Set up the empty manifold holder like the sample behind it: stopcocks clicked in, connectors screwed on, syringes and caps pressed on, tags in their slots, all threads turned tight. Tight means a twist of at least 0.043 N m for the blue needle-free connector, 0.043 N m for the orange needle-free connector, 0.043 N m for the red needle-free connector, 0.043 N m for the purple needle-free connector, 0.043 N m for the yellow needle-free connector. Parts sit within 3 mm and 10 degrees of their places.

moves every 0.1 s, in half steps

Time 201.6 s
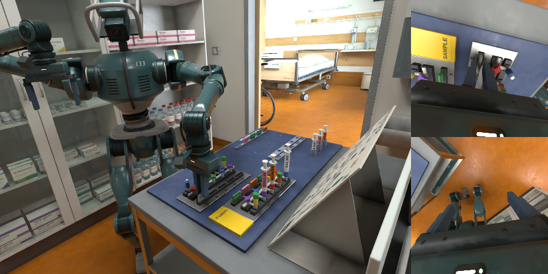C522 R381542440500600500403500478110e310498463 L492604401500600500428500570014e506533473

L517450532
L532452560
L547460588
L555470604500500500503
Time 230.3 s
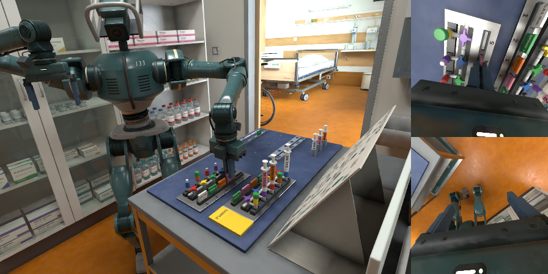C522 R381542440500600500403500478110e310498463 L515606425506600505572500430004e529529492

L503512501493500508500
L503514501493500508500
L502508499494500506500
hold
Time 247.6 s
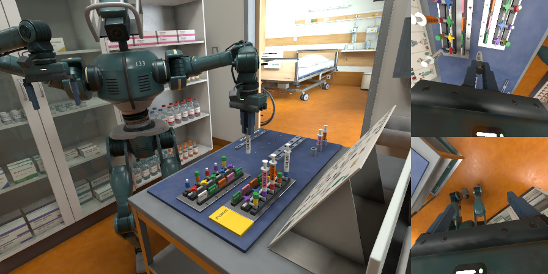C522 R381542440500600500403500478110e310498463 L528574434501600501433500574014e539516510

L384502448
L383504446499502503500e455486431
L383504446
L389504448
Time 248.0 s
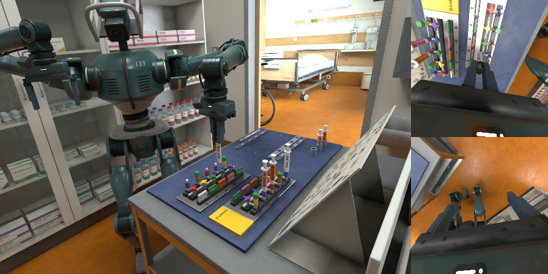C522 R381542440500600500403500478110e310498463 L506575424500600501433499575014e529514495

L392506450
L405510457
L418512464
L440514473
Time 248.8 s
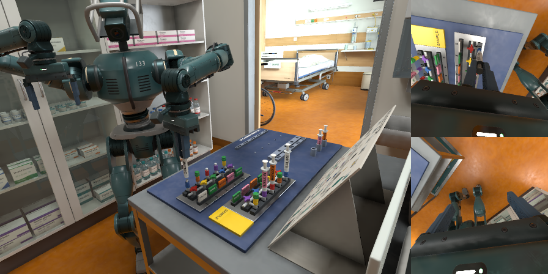C522 R381542440500600500403500478110e310498463 L480579412500600500433500575014e513516479

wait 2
L501504502
L501508502
L500512500
L502512499
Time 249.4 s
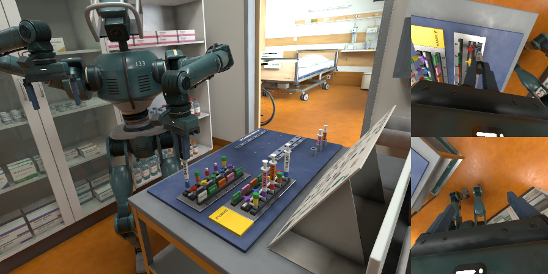C522 R381542440500600500403500478110e310498463 L480581412500600500433500575014e513516479

L500512500
L500514500
L500520500
L500524500
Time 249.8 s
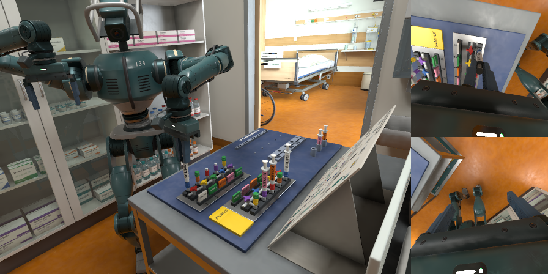C522 R381542440500600500403500478110e310498463 L480583412500600500433500575014e513518479

L500532500
L502538499
L503538501
hold
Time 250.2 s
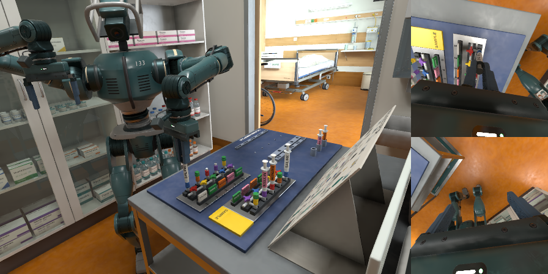C522 R380542440500600499403500478110e310498463 L480584412500600499433500575014e513518478

L503528501
L503516501
L503506501
L503498501
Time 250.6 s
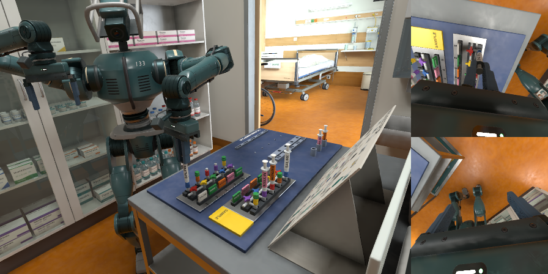C522 R381542440500600500403500478110e310498463 L480584412499600499433500575014e513518478

L501496502
hold
hold
L500496500500500500510
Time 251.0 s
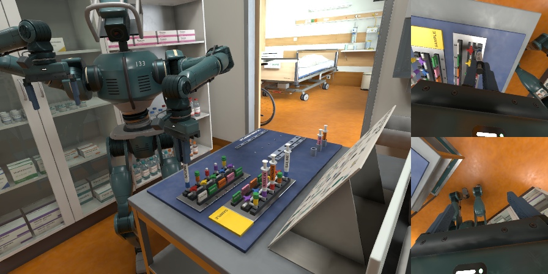C522 R381542440500600500403500478110e310498463 L480584412500600500434500575014e513518479

L500496500500500500508
hold
hold
L500498500
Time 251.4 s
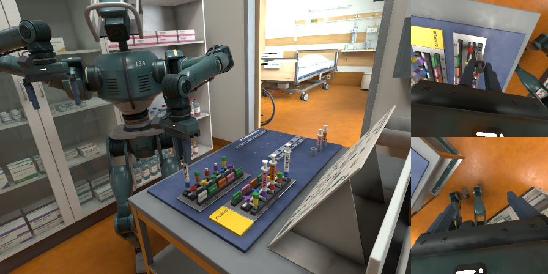C522 R381542440500600500403500478110e310498463 L480583412500600500434500575022e513517479

L500492500
L500478500
L501464502
L515454510
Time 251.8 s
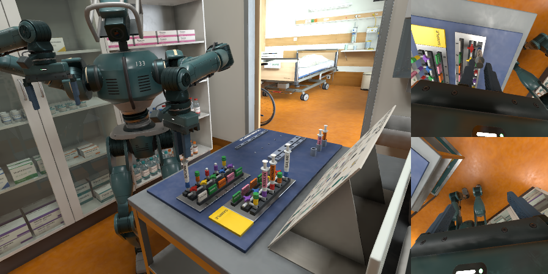C522 R381542440500600500403500478110e310498463 L481577412500600500434500575022e513515479

L538452525
L566458544
L591468561
L604478569e572488582
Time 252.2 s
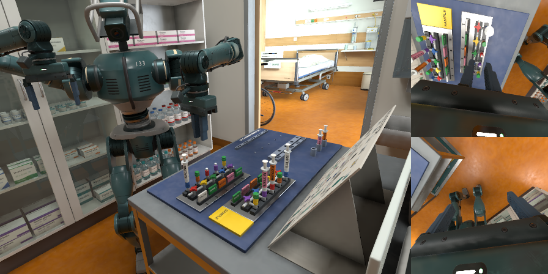C522 R381542440500600500403500478110e310498463 L496569423500600500433500575022e524512489

L608484572
L610490575502500499503
L610494575
L609496574
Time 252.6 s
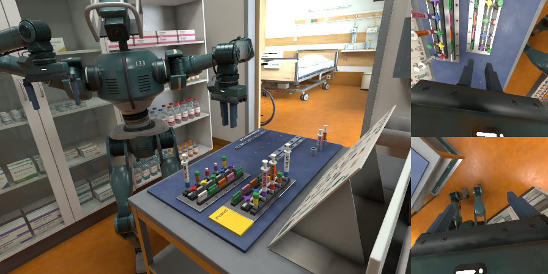C522 R381542440500600500403500478110e310498463 L519567439500600500434500575025e537512509

L609498574
L609498574
L611498573
L612500575
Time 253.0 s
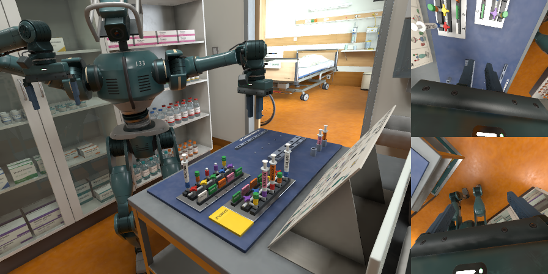C522 R381542440500600500403500478110e310498463 L540567453500600500434500575025e544518527

L610502575
L609502574
L609502574
L608504572
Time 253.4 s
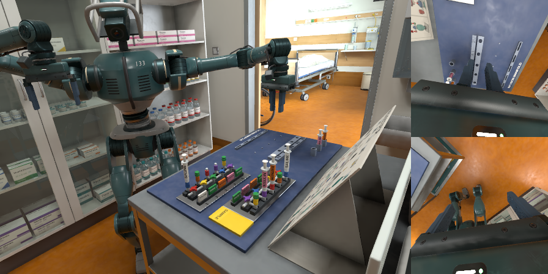C522 R381542440500600500403500478110e310498463 L566567471500600500434500575025e546523541

L607506570
L600508565
L588510560
L570512547
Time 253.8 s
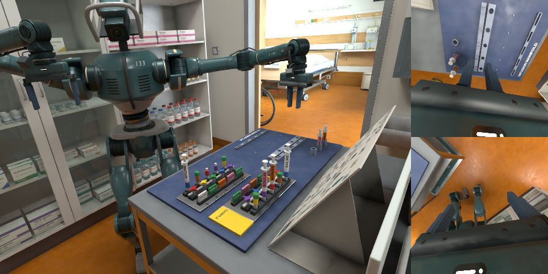C522 R381542440500600500403500478110e310498463 L586569485500600501434499575025e546526546

L552516534
L531516520
L513514507
L503508501
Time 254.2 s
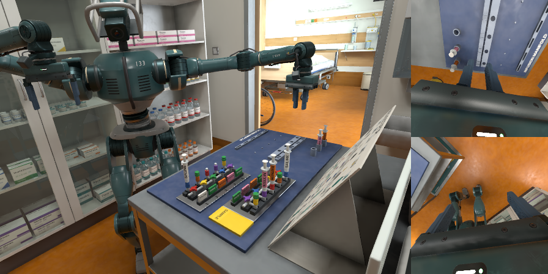C522 R381542440500600500403500478110e310498463 L591572488500600501434500575025e546526547

hold
hold
L499500498
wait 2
B500502500
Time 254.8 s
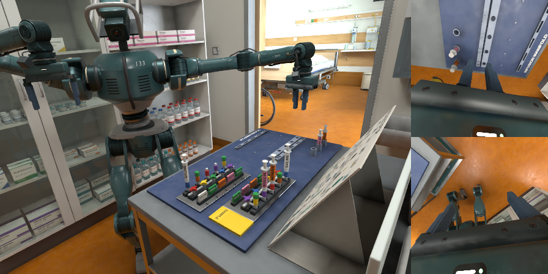C522 R381542440500600500403500478110e310498463 L591572488501600501434500575025e546526547

B500508500
B501517501
B501525501
B501529501
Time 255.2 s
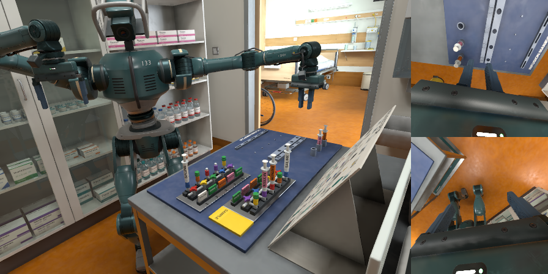C522 R389542441500600500403500477110e316498464 L599572490501600501433500575025e552526548

B501530501
B501528501
B500523501
B500516501
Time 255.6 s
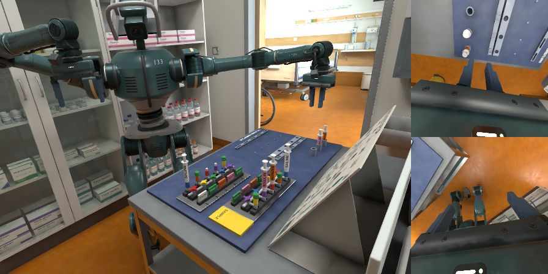C522 R400542443500600500403500477110e328498466 L611572493500600501433500574025e564526551

hold
hold
hold
hold
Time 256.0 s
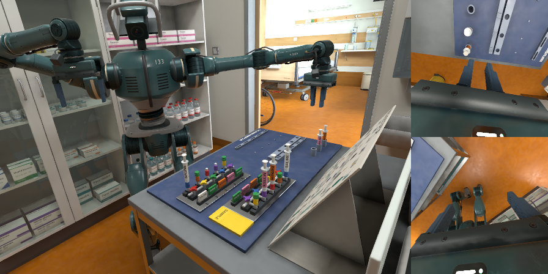C522 R400542443500600500403500477110e329498466 L611572493501600501433500574025e566526552

hold
hold
hold
L504500498
L511500494
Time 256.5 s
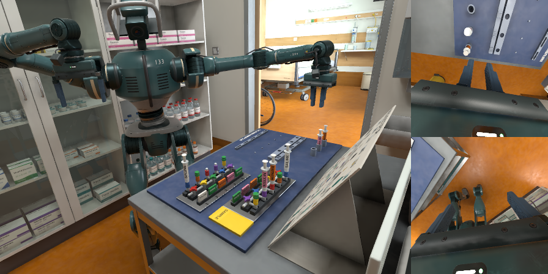C522 R400542443500600500403500477110e329498466 L611572493501600501433500574025e566526552

L523500488500502500500
L532504483500506500500
L533518481500508500500
L530536484500508500500
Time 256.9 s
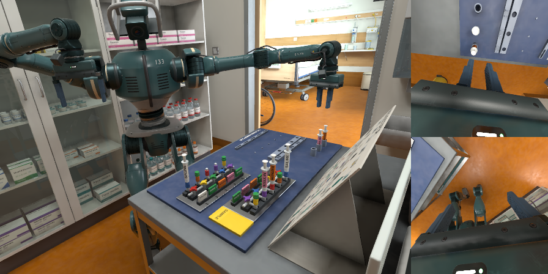C522 R401542443500600500403500477110e329498466 L617573490500600501436500577025e566525544

L521552489500508500500
L512558493499508498500
L507552496499506498500
L502538499500504500500
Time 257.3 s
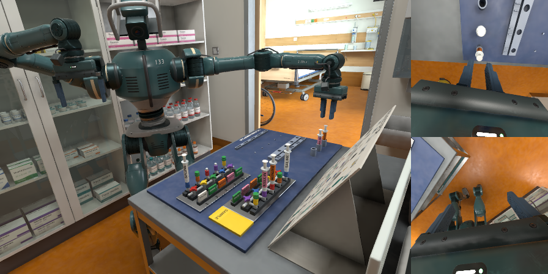C522 R401542443500600500403500477110e329498466 L620585489501600501440500580025e566527540

L500522500
L500512500
hold
hold
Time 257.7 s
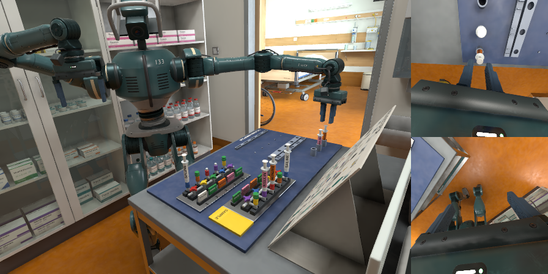C522 R401542443500600500403500477110e329498466 L620588489501600501441499580025e566528539

hold
hold
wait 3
L497514499
L496530500
